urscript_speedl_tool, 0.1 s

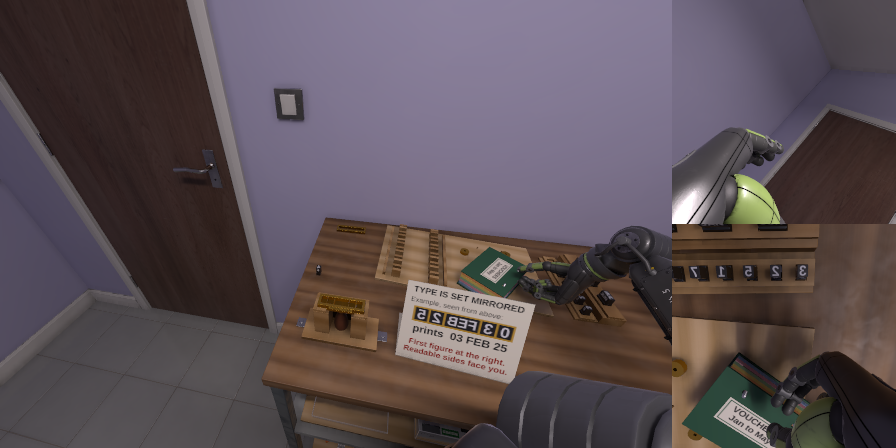R 462 489 459, -56 46 69, 29 89 -35, 14, tips 15 32 124, 24 61 125, 6 62 126, -10 40 66, -21 39 60. L -492 81 -24, 14 -12 98, 92 38 -8, 96, tips 15 12 123, 21 -106 124, 4 -106 125, -13 -107 122, -28 -104 102. Base. Head -33 36. Camera 575, 0 59 81, 100 0 0

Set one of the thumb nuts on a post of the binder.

speedl(in_tool([0.003, -0.001, -0.017, 0.00, 0.00, 0.00]), a=5) # right
rq_move(216) # right
set_thumb([0.000, 0.000, 0.000]) # right
set_index([0.000, 0.000, 0.000]) # right
set_middle([0.000, 0.000, 0.000]) # right
set_ring([0.000, 0.000, 0.000]) # right
set_little([0.000, 0.000, 0.000]) # right
speedl(in_tool([0.000, 0.000, 0.000, 0.00, 0.00, 0.00]), a=5) # left
rq_move(0) # left
set_thumb([0.000, 0.000, 0.000]) # left
set_index([0.000, 0.000, 0.000]) # left
set_middle([0.000, 0.000, 0.000]) # left
set_ring([0.000, 0.000, 0.000]) # left
set_little([0.000, 0.000, 0.000]) # left
set_base([0.000, 0.000, 0.00])
set_head([0.00, 0.00])
